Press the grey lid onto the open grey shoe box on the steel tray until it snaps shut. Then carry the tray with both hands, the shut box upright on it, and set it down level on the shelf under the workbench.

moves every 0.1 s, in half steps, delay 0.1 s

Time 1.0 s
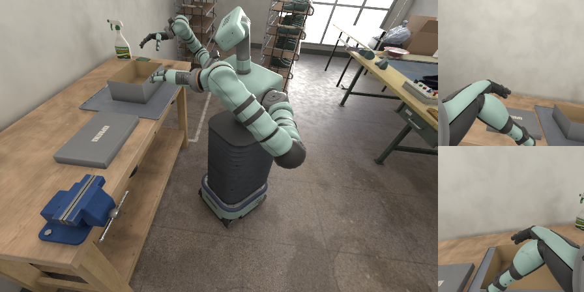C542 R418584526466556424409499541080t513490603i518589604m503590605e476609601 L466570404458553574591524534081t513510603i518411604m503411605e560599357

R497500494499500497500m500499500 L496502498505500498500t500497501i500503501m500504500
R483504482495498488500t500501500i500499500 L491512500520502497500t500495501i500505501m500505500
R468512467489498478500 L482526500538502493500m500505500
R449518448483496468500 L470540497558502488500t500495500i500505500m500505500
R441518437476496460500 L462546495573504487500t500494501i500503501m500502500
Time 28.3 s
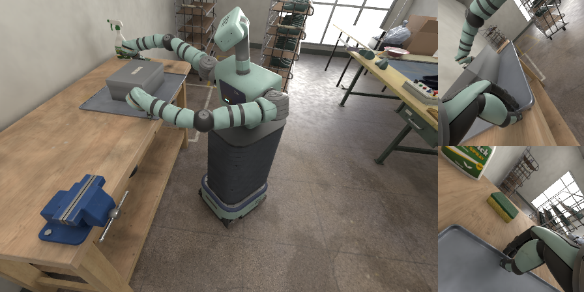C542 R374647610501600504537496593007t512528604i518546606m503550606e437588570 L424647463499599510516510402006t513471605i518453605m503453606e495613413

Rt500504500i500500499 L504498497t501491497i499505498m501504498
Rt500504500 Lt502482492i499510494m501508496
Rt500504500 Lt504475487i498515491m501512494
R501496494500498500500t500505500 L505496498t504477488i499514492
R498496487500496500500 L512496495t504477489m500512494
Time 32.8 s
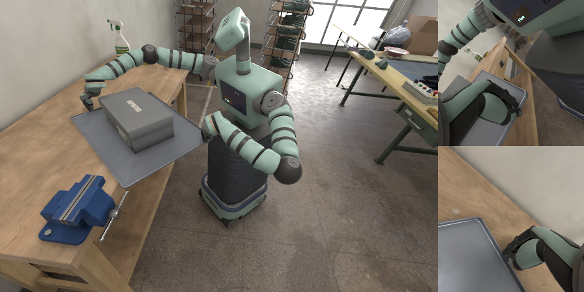C542 R348646472496600502413496550000t512543600i518545605m503546603e421588513 L496647423497600506544507410000t516467604i520456605m504459604e564617357

R506504497t501495502i500498500m500503502
R505496496t500490503i500503501m500506502
R504486497t500481503i500512501m500511501
R503476499t500477502i501517501m500514501
R504468502t500481501i500516500 L502496501
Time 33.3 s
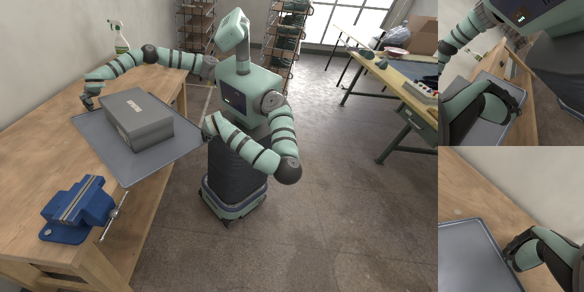C542 R348645471497600502413496549003t512534602i519548606m503551605e422587513 L496647423497600506544507410000t516466603i519455605m504459604e564617357

R503462506496504500500 L504498502t497477488m499504498
R505458512490510497500t500495501i499503500 L504500502
R508466518479520493500i499501500 L502502501499500502500
R509478525470530488500t501500501 L502506501500500504500m500502499
R507484529465530486500i499499499 L502508501
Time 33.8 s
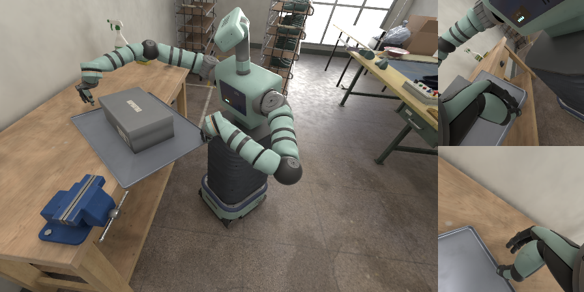C542 R349636473499600493417503556035t512515604i518563606m503562606e422583516 L496648423497600506544507410000t516466603i519455605m503459604e564617357

R507486529461526484500t501501500 L502508501501500503500
R507486529460524481500 L502508501500500504500t496478489i497516492m501502499
R506488531460522481500 L502510501500502504500
R507494533460520481500 L502510501500502504500
R509498534459520478500 L502508501500500504500
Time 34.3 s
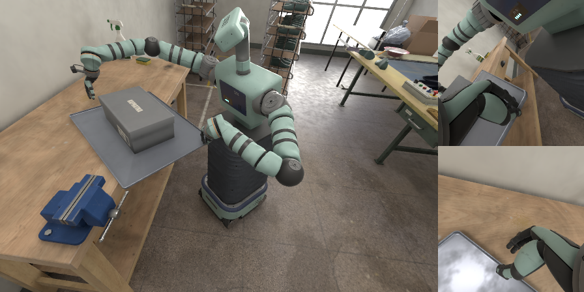C542 R351632479509590457437539568034t513516604i517562605m503562606e422583529 L496650423493600507544509410000t515466603i519455605m503459604e566620357

R515504540461518475500 L502510501500500504500
R523512546464518474500 L502510501500500504500
R533524554471518473500 L504510502500500504500
R541534558479516475500 L504510502500502504500
R541534551490512481500 L503510499500502504500
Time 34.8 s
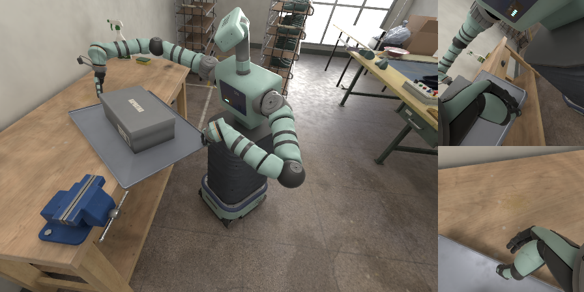C542 R356635490516566427462573558034t513516604i517562605m503562606e424588546 L496653423488599507544511411000t515466603i519455605m504459604e569623358

R532526538496508486500 L503506499
R519514519499504493500
hold
hold
Lt495477488
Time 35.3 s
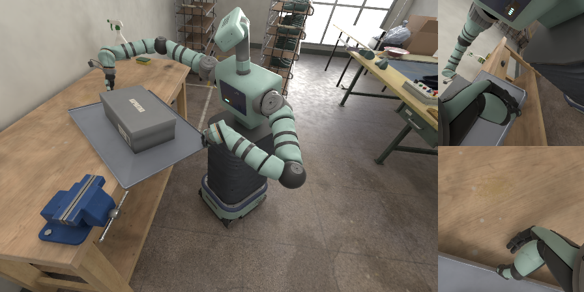C542 R362641498517560422474579556034t513516604i517562605m503562606e428589555 L496655423486599507543512410000t515466603i519455605m504459604e570624358

L502500501
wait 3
R502498501
R501498503
hold
hold
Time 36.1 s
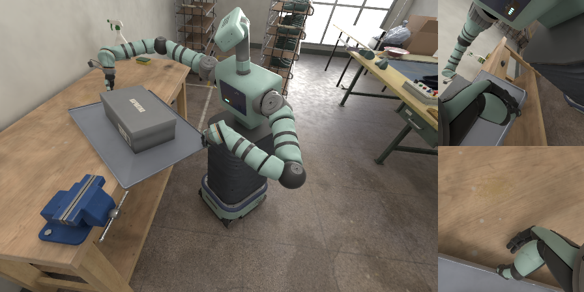C542 R362641498517560422474579556034t513516604i517562605m503562606e428589555 L496655423487599507543512410000t515466603i519455605m504459604e570624358

hold
R517500484t500505500i500495500m500494500
R532502470501500498500
R538500468m500494500
R536498467t500504500i500495500m500494499
R530498473t500504500i500495500m500494500
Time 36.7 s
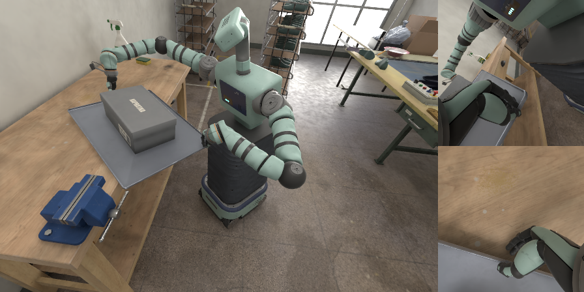C542 R367642493517561423475579556025t513520604i517558605m503557606e428589556 L496655423487599507543512410000t515466603i519455605m504459604e570624358

R521496482t500504500i500495500m500494500
R511498492t500504500i500495500m500495500 Lt494478489i497517492m500501500
Rt500504500i500499500m500499499
R503498499t500504500
R503498499t500504500i500501500
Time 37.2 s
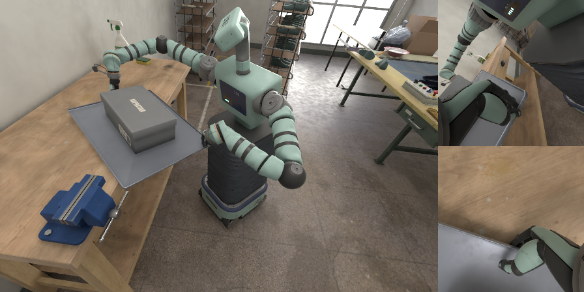C542 R372643489517561422475579556014t513525604i517553606m503550606e429589557 L496655423487599507543512410000t514466604i519455605m504458605e570624358

Rt500504500m500501500
R502498501t500505500
hold
Rt500504500
Rt500504500
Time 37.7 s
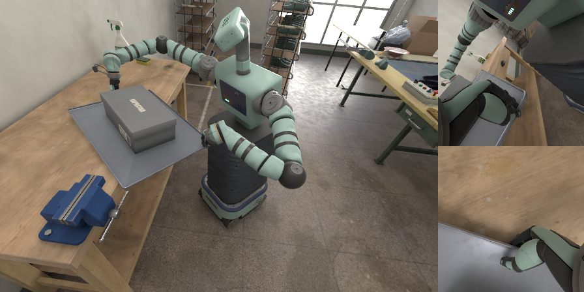C542 R372643489517561422475579556009t513531605i517554606m503552605e429589556 L496655423487599507543512411000t514467604i518455605m504458605e570624358

Rt500505500
Rt500506497i500494498m500498499 Lt497483492i498513493
Lt498494498i499505498m500501500
Rt500507497i500493498m500496499 Lt500501500i501499500m500499500
Rt501508497 L500498500t500501500i501498500m500498500
Rt501509497i500495499 Lt500502500i501498500m500497500
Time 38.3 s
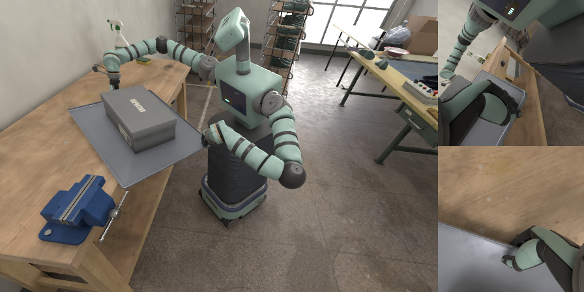C542 R372643489518561422475579556003t513534604i518551604m503550605e429589556 L496655423487599507543512410000t515468604i518454605m503458605e570624358

Rt501510497i500495499 Lt499502500i500497500m500497500
Rt501511497i500494499m501497499 Lt499505500i501493500m500492500
Rt502512496i500493498m501496499 Lt499512500i500486500m500486500
Rt502512495i499492497 Lt499516500i500479499m500486500
Rt502513495i499491497m500495498 Lt499519500i500474498m500482500
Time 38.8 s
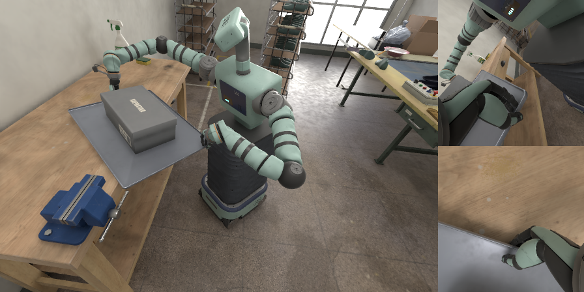C542 R372643489518560422475579556002t513535604i518551605m504550605e429589557 L496655423487599507543512410017t514476604i518446605m503447605e569624358

Rt502514494i499490497 Lt499519500i499471497m500482501
Lt500520500i499481500m500480501
Rt502516493i499489496m500494497 Lt500519500i499487502m500473499
Lt500515498i500494501m500471496
Rt503518492i499488496 Lt500509499m500485499
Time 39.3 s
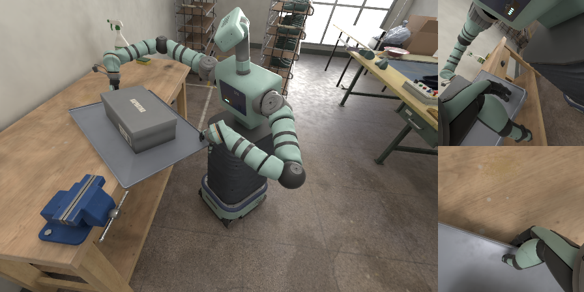C542 R372643489518560422475579556001t513536604i517550605m503549605e429589557 L496655423487599507543512410077t513504604i518413604m503417605e569624358

Li500498500m500498500
Rt504520491i500487496m501493497 Lm500505502
hold
Rt504521489i500486494m501492496
Lm500501500
Rt504523488i499485494
hold
Rt504524487i499484494m500491495
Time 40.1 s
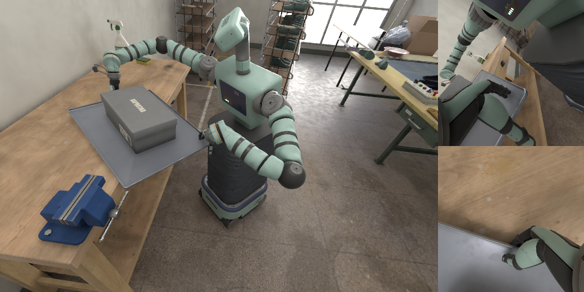C542 R372643489518560422475579555001t513536603i517550604m504549605e429589557 L496655423487599507543512410081t513510603i518410604m503410605e569624358

R504496502
Rt505526486i500482493m500490495 L504496500
L504488500
R502498501500502500500t505527484i500481492m500490494 L502480501
R502502501501502498500t506528483i500481491m500489494 L502470501
R502502501t506529483 L503460499
R502502501503500499500t505530482i496481491 L501458498502498501500
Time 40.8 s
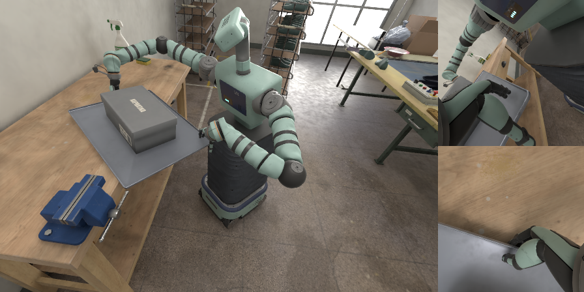C542 R372644489518559421477580555000t514536603i521549605m504548605e429589557 L496651423487599507543512410081t513510603i518410604m503410605e569622357

R502502501 L496464491504492505500
R502500501503500499500t505531480i497480490m500488493 L478482465515470515500
L462502439525448525500
R504494500 L462510432533440531500
L466508436537440533500
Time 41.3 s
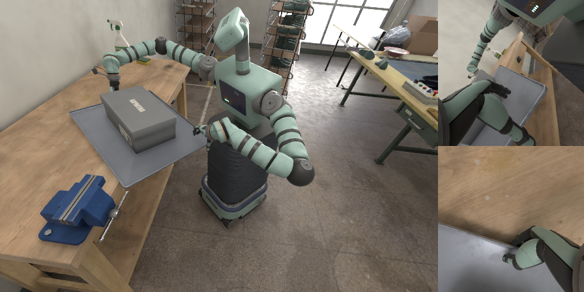C542 R371645489519559421478581555000t512537603i518549604m504549605e428590556 L490645416474596513559526424081t513510603i518410604m503410605e578621358

L469506443544446533500
L475506450551452527500
L481508456559456513500
L482508461563460502500
L482510466564462491500
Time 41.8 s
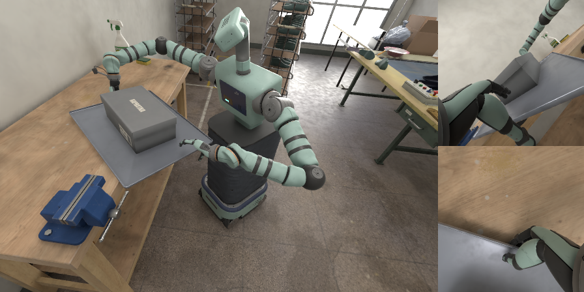C542 R372645489519559421478581555000t513537603i519549604m504549605e428590556 L481647401444576533574564481081t513510603i518410604m503410605e593636366

L484512466562466481500
L484514466561466476500
Rt507530481i498479490m500487492 L483514468560466473500
L482514466558466468500
L482514466555466466500
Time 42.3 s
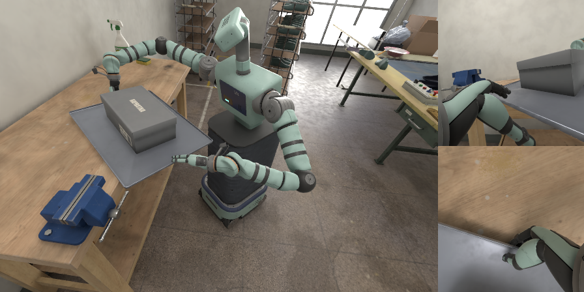C542 R371645489519559421478581555000t513537603i518549604m503549605e428590556 L475650393442560554581542541081t513510603i518410604m503410605e592649373

L485512474545470472500e468518505
R504496502502500501500 L490506481531478480500e474510502
L497502489516490488500e485502499
Le492500498
L502496501500498500500
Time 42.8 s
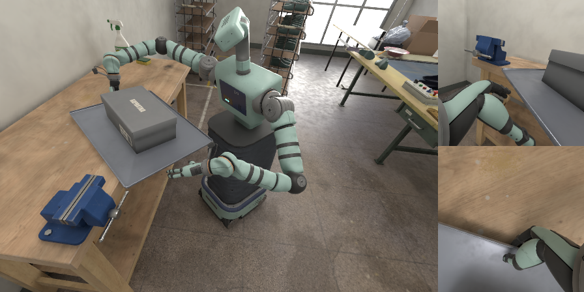C542 R371645489519558421478581555000t512537603i516549604m501548604e428590556 L471653386442553562574503567081t513510603i518410604m503410605e585653373

hold
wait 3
L502498501
hold
hold
L501504514498500499500
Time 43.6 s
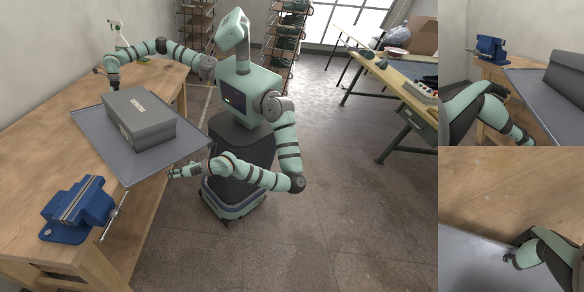C542 R371645489519559421478581555000t512537603i516549604m501548604e428590556 L471653386442553561574503568081t513510603i518410604m503410605e585653374

L497510526
L487514532498498499500
L479520532
L474522531
L473522529
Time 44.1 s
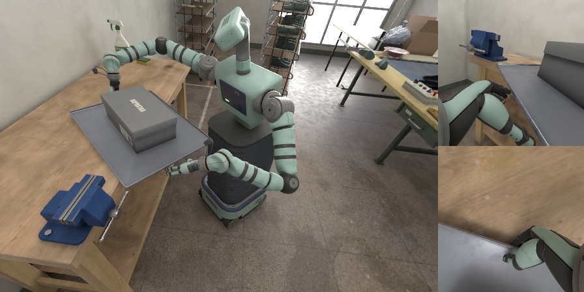C542 R371645489519559421478581555000t512537603i516549604m501548604e428590556 L467658394442555560573503568081t513510603i518410604m503410605e581658377

L475518525
L482514520
Rt508529482m503486491 L491506513i501501500
Li502501500
hold
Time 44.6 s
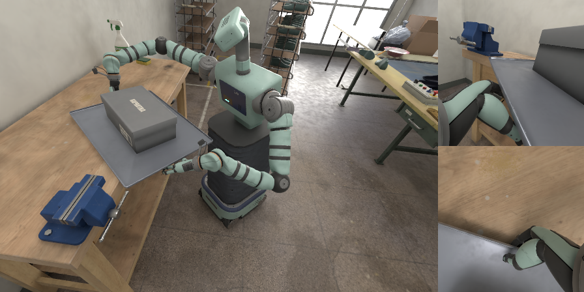C542 R371645489519559421478581555000t512537603i517549604m503549604e428590556 L462663399442555560573502569081t513511603i517411604m503410605e575664382

hold
R504492497 L503486499
R504488497503500499500 L504478500499502497500i501499500
R503482499502500496500 L504468502498502495500i502499500
R504478500502500496500 L505460503498500495500
